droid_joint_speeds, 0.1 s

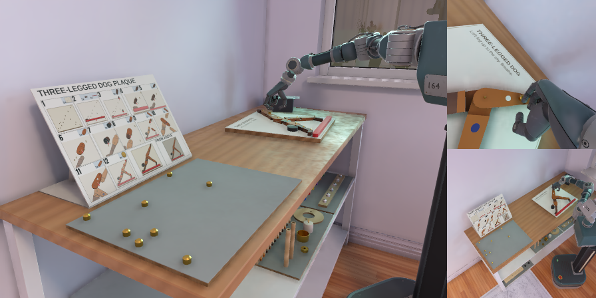R joints 88 121 -106 68 110 -46 -25, 131 -765 55, -11 8 -99, 80 -59 -14, 12, tips 17 28 107, 17 66 108, 6 43 74, -10 41 66, -22 39 59. Torso joints 652. Base. Camera 994 590 368, -38 -87 -31, -92 40 0

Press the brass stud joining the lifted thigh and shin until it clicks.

[0.03, -0.01, -0.07, -0.02, 0.01, 0.00, 0.00, 0.87, 0.000, 0.000, 0.000, 0.000, 0.000, 0.000, 0.000, 0.000, 0.000, 0.000, 0.000, 0.000, 0.000, 0.000, 0.000, 0.000, 0.000, 0.000, 0.00]
